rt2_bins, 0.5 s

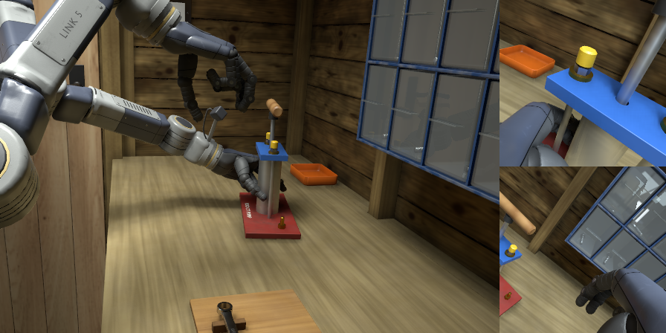R 499 -130 273, 24 3 -97, 96 15 24, 55, tips 15 12 124, 24 82 126, 6 81 125, -10 40 66, -21 39 60. L 638 90 58, 57 -57 -60, -70 -71 1, 48, tips 15 -16 124, 22 -85 127, 6 -72 126, -10 -43 56, -22 -42 51. Base. Camera 429 -817 377, 17 95 -27, 99 -16 5

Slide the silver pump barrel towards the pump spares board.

0 128 127 128 128 128 128 109 128 128 128 128 128 128 128 128 128 128 128 128 128 128 128 128 130 128 127 128 129 122 126 160 137 128 122 128 128 108 135 128 128 128 128 128 128 128 128 128
